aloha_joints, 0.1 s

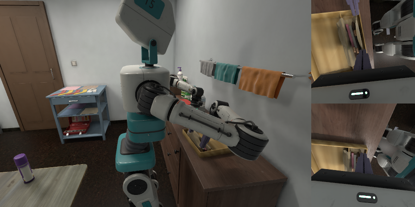R joints 71 36 -87 112 -95 79 -20, 350 -72 71, -17 21 -96, -99 -8 15, 1. L joints 73 39 -88 113 -92 78 -15, 343 83 77, -18 -21 -96, -98 -1 19, 2. Torso joints 396. Base. Camera -10 -725 588, 14 93 -35, 99 -15 -2
[1.266, 0.684, -1.535, 1.980, -1.607, 1.364, -0.269, 0.01, 1.236, 0.636, -1.510, 1.948, -1.653, 1.385, -0.350, 0.01, 0.396, 0.000, 0.000, 0.000]

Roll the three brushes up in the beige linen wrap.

[1.266, 0.684, -1.535, 1.981, -1.608, 1.364, -0.269, 0.00, 1.236, 0.635, -1.511, 1.949, -1.654, 1.385, -0.350, 0.00, 0.396, 0.000, 0.000, 0.000]
